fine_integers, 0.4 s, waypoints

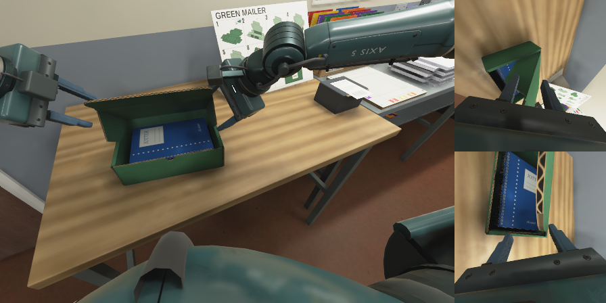R 489 -83 133, 46 47 -76, 72 30 62, 74. L 489 177 179, 48 -40 -78, 76 -26 60, 45. Base. Head -14 46. Camera 107 -19 396, 67 -17 -72, -24 -97 0
48905,-8288,13342,14465,23995,10186,7365,48869,17708,17946,20710,13713,2415,4513,0,0,0,-2451,8057

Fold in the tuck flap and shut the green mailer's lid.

48448,-8001,13014,15599,23355,11711,7831,47895,17556,24761,21003,17004,2422,4813,1,-4,0,-2434,8032
